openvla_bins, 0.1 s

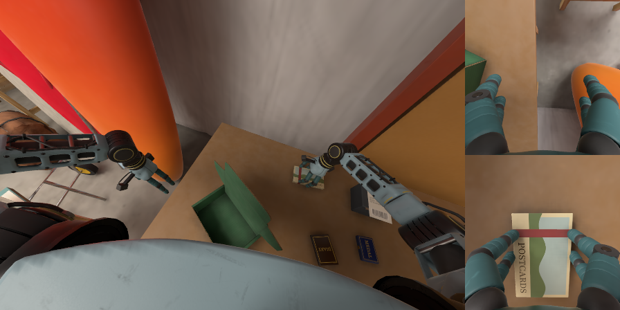R 347 95 744, -21 48 85, 28 -80 52, 67, tips 19 -40 131, 19 43 132, -19 49 132, -19 -50 131. L -301 97 602, 0 55 84, -91 -35 23, 112, tips 18 66 131, 19 -66 131, -19 -66 131, -19 67 131. Base. Head 10 57. Camera 700, 0 -54 -84

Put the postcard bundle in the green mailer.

128 124 121 128 128 128 112 128 126 128 128 134 129 128 132 129 128 124 129 128 128 128 128 128 128 255 128 128 128 128 128 128 128 128 128 128 128 128 128 128 128 128 128
